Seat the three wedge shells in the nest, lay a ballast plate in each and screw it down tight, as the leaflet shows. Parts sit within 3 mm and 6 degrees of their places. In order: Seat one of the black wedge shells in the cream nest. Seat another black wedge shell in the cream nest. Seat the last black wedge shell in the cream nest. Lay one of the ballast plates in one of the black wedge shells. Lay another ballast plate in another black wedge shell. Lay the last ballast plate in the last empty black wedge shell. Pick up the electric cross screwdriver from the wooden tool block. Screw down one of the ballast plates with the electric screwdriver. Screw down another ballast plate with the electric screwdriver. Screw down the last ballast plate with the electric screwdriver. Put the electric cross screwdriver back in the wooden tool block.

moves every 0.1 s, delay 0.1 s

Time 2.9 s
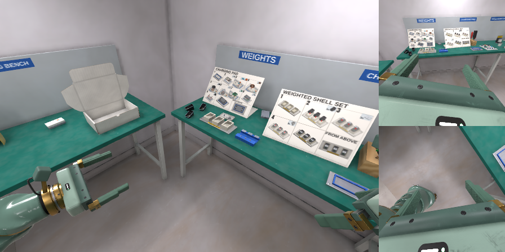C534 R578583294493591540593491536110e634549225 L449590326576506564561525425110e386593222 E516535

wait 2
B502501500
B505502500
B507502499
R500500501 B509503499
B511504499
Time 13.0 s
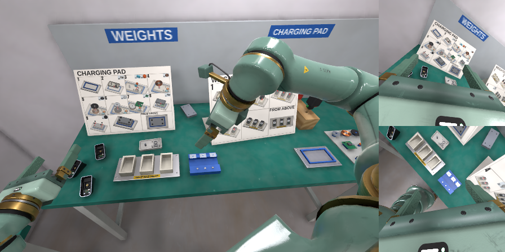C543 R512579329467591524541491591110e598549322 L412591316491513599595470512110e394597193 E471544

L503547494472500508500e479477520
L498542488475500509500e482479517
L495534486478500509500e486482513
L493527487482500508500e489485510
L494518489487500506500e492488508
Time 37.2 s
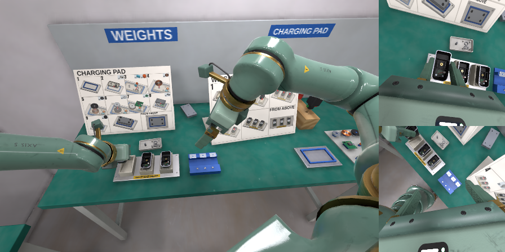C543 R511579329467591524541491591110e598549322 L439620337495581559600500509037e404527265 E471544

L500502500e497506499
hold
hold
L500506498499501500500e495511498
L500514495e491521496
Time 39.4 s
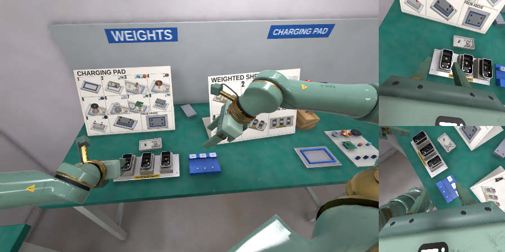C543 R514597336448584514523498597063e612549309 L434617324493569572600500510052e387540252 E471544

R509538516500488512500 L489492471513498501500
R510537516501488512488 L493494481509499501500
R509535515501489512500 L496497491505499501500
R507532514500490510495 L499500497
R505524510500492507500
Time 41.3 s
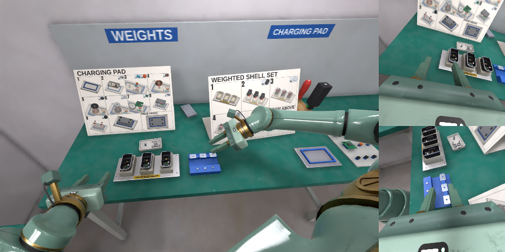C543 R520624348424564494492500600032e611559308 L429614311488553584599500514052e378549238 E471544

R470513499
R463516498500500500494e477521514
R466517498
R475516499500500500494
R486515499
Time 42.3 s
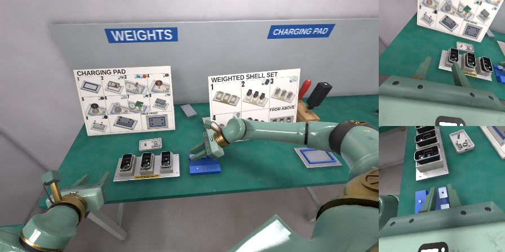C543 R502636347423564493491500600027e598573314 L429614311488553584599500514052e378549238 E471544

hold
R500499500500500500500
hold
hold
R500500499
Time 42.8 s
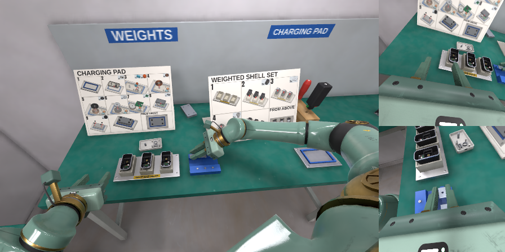C543 R502636347424564493491500600019e598573314 L429614311488553584599500514052e378549238 E471544

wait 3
R500490500
R499480500
R492470498
R483466496
R467476493
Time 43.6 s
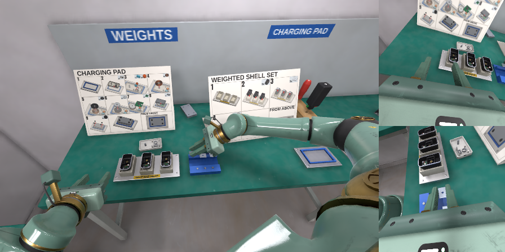C543 R500629347424564493491500600019e599569315 L429614311488553584599500514052e378549238 E471544

R454489491
R448497490
R448499490
R448499490
R448499490501500500500
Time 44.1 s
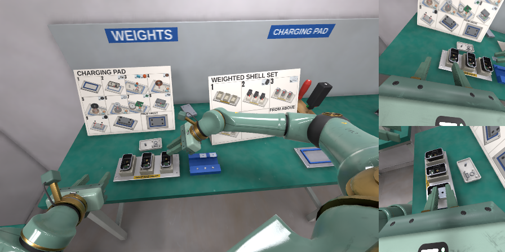C543 R477623343424564492490500600019e585574322 L429614311488553584599500514052e378549238 E471544

R451500490
R455500491
R466500493
R478500495
R490499498
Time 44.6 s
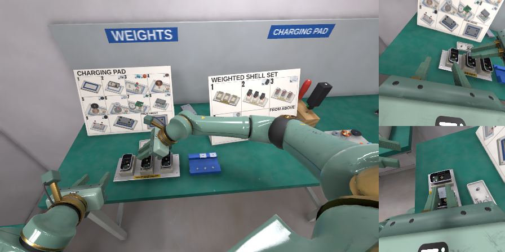C543 R452623338424565493490500600019e564579326 L429614311488553584599500514052e379549238 E471544

hold
hold
hold
R494501499
R487502499
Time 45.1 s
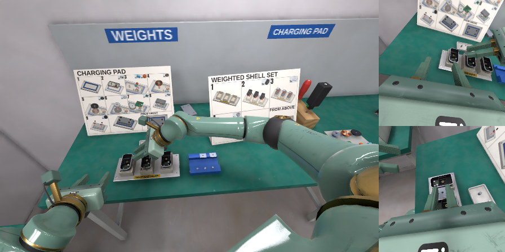C543 R449623338424564493491500600019e561579326 L429614311488553584599500514052e378549238 E471544

R479502498501500500500
R475504498
R480508498
R488512499
R496512500
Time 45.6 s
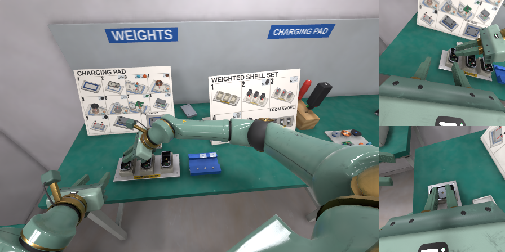C543 R439626337424564493490499600019e551581325 L429614311488553584599500514052e379549238 E471544

R500509500500500501515
R500504499500500500506
hold
R500499500
hold
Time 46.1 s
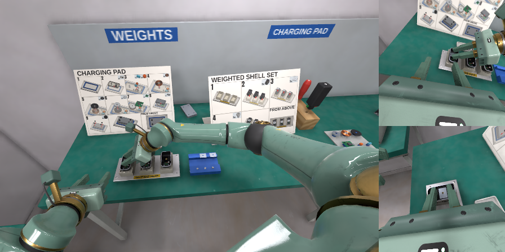C543 R438629337424564493490499600025e549583324 L429614311488553584599500514052e379549238 E471544

hold
hold
hold
R501491500
R504482500
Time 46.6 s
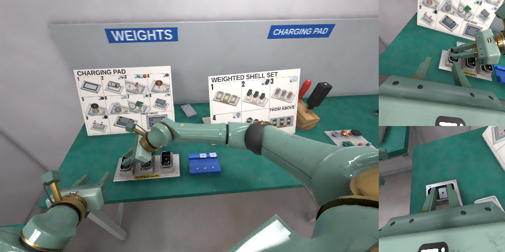C543 R438629337424564493490499600025e549583324 L429614311488553584599500514052e378549238 E471544

R517479502
R531481504
R544488507
R551496507
R554500507499500499500
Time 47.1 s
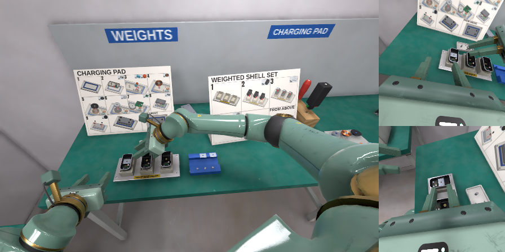C543 R453620339424564494491499600025e562578327 L429614311488553584599500514052e378549238 E471544

R554501508
R554501508
R554501508
R554501507500500499500
R554501507
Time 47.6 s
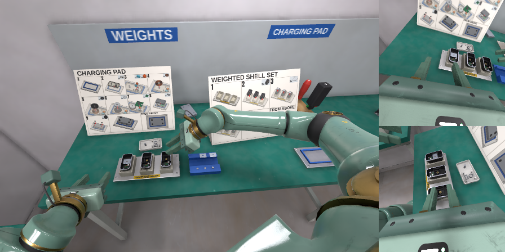C543 R482621344424565494491499600025e587572322 L429614311489553584599500514052e378549238 E471544

R554501507
R553503508499500499504
R547511507
R537520505500500500503
R520523503500500500500
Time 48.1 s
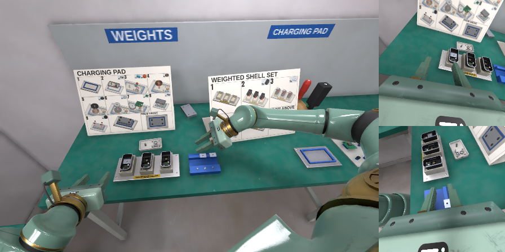C543 R509624348425566494491499600032e604563313 L429614311488553584599500514052e378549238 E471544

R507520501
R501511500
hold
hold
hold
hold
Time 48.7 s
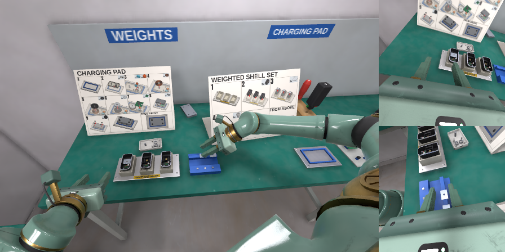C543 R512630348425566494491500600032e605565311 L429614311488553584599500514052e378549238 E471544

R500507500500500499497
R500513500500500499496
R500514500
R500510500
R500506499
hold
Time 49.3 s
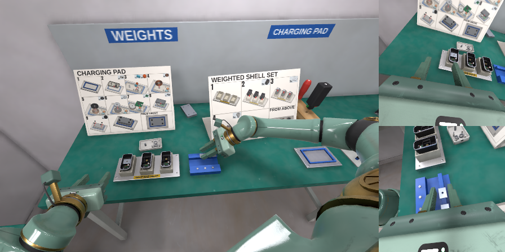C543 R512636348426567494491500600028e603568311 L429614311488553584599500514052e378549238 E471544

hold
R500499500500499500472
hold
R500500500500500500500
hold
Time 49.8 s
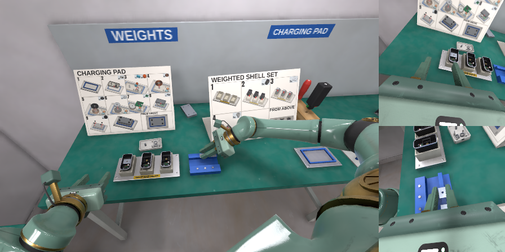C543 R512636348426567493490500600018e603569311 L429614311488553584599500514052e378549238 E471544

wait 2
R500490499
R499479499
R490469498
R478465496
R463476492
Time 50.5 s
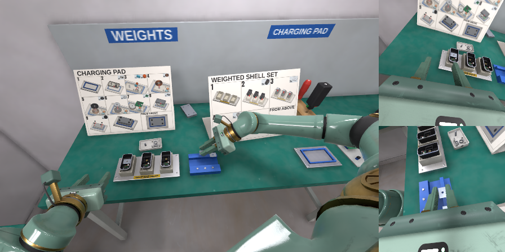C543 R510629348426567494491500600018e604565312 L429614311488553584599500514052e378549238 E471544

R451491490e474511517
R445498489
R445499489
R448500489
R453500490501501500500
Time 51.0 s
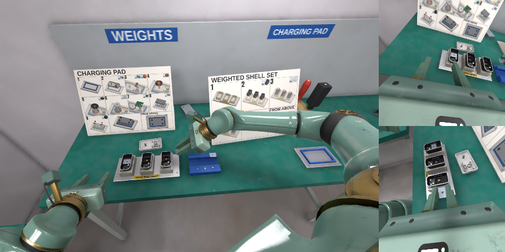C543 R485623343426567493491500600019e590570320 L429614311488553584599500514052e378549238 E471544

R464500492
R476499495
R489499497
hold
hold
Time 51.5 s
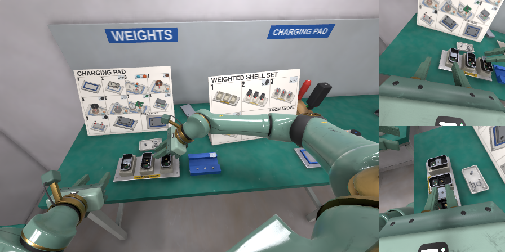C543 R468623340426567494492499600018e577575324 L429614311488553584599500514052e379549238 E471544

hold
hold
R494501499
R486501498
R478502498
R475503498
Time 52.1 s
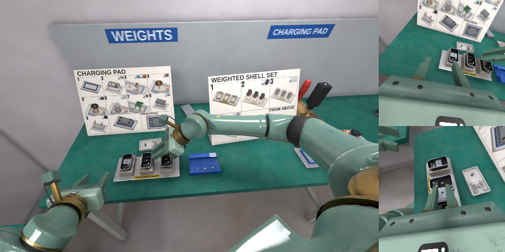C543 R465624339426567494491499600018e574576325 L429614311488553584599500514052e378549238 E471544

R480508498
R489512498
R496512499
R499508499500500501515
R500504500500500500506
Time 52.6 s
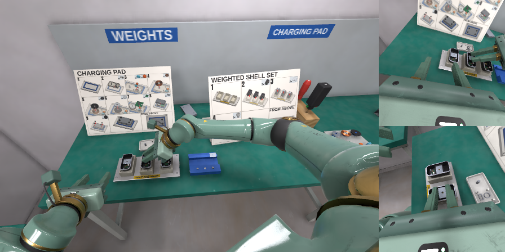C543 R457628339426567494491500600018e566580325 L429614311488553584599500514052e378549238 E471544

hold
hold
hold
hold
R501490499
R504481500
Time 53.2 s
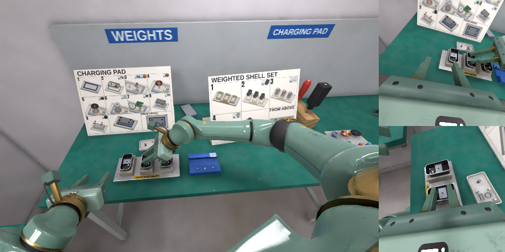C543 R457629339426567494491500600024e566581325 L429614311488553584599500514052e378549238 E471544

R518479503
R535482505
R547489507
R553497508
R555500509500499499500
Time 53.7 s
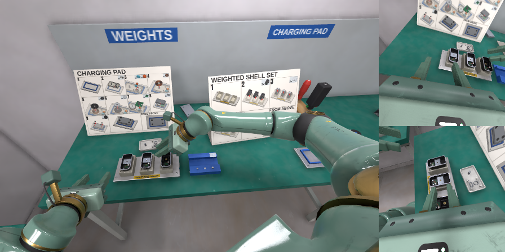C543 R473621341426567494492499600024e579574324 L429614311488553584599500514052e378549238 E471544

R556501509
R556501508
R556501508500500499500
R556501509
R555503509500500499504
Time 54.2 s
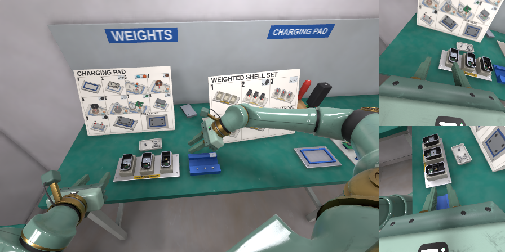C543 R503621346427569494491499600024e601564316 L429614311488553584599500514052e378549238 E471544

R549511508
R539519506500499500503
R523522503
R508520501
R501512500
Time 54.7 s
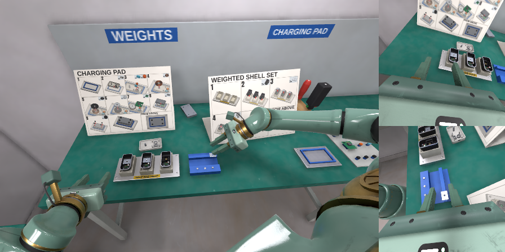C543 R523629349428569494490499600032e610559309 L429614311488553584599500514052e378549238 E471544

R500504500500501499500
hold
hold
R500506499500500500497
R500512499499500500496
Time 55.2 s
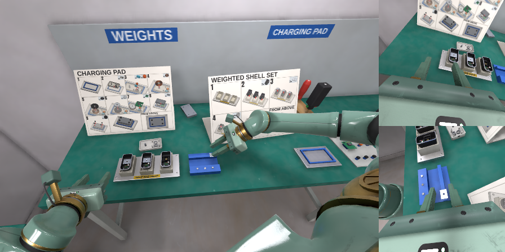C543 R523631349428569494491499600031e609560309 L429614311488553584599500514052e378549238 E471544

R500513500
R500510500
R500506499
hold
hold
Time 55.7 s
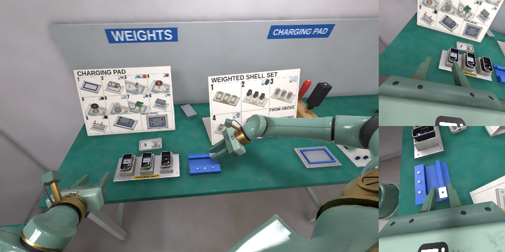C543 R523637349428569494491500600028e608564309 L429614311488553584599500514052e378549238 E471544

R500499500500500499472
hold
hold
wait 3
R500492500
R499483499
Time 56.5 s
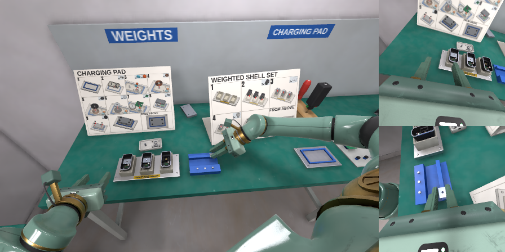C543 R523637349429570494491500600018e608564309 L429614311488553584599500514052e378549238 E471544

R495472498
R487467497500499501500
R473475494
R459487491e485506514
R452495489e479513516
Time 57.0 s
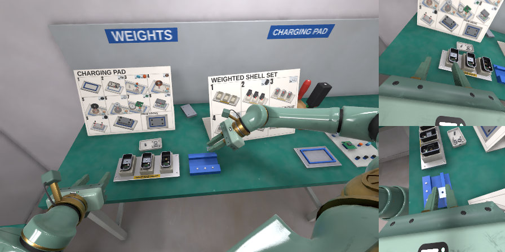C543 R516624348428569493491500600018e608559311 L429614311488553584599500514052e378549238 E471544

R452499489
R455500489501501501500
R460500490
R470500493
R481500495
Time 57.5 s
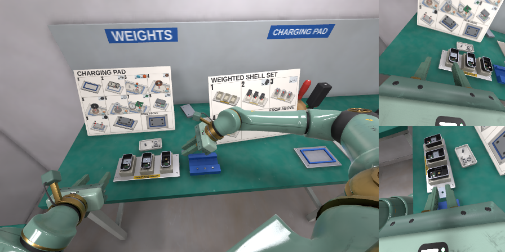C543 R492624342428569494491500600018e596568318 L429614311488553584599500514052e378549238 E471544

R491500497
R498499499
hold
hold
R494500499
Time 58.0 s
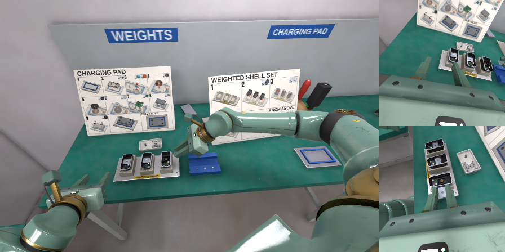C543 R487624341428569494491499600018e592569320 L429614311488553584599500514052e378549238 E471544

R487501498
R479501498500500499500
R475502498
R480507498501500499500
R489512499
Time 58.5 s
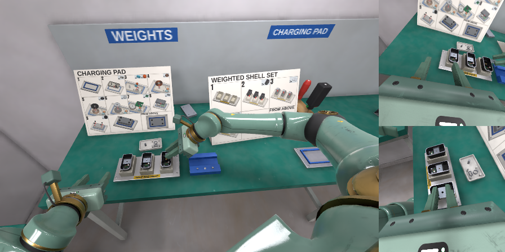C543 R477625340428569494491500600018e585572322 L429614311488553584599500514052e379549238 E471544

R495512499500500500500
R499509499500500500515
R500504499500500500506
hold
hold
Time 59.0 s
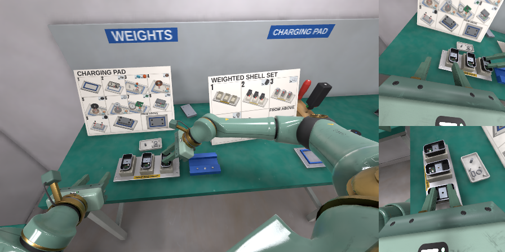C543 R475630340429570494491499600024e581575323 L429614311488553584599500514052e378549238 E471544

R501500500
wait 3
R500490500
R502480500500500500503
R510474502499503498500
R519472505497508497504
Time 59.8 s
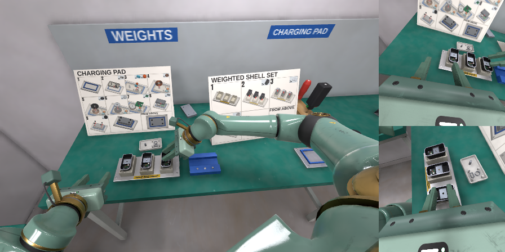C543 R476626340429570494491499600027e582574323 L429614311488553584599500514052e379549238 E471544

R529477507495512495500
R536484509494515494504
R539487509494516494500
R540488509493516493505
R540488510493516493500
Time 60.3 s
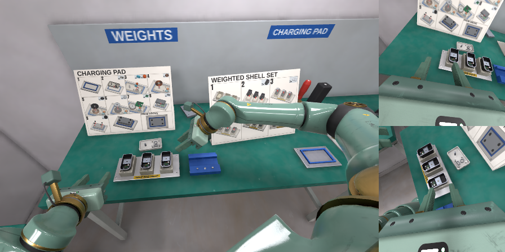C543 R492615344435576504515508599035e595564320 L429614311488553584599500514052e378549238 E471544

R540488510493516493504
R540488509494516493500
R540488509494516493504
R540488509494516493500
R540488509493516494505
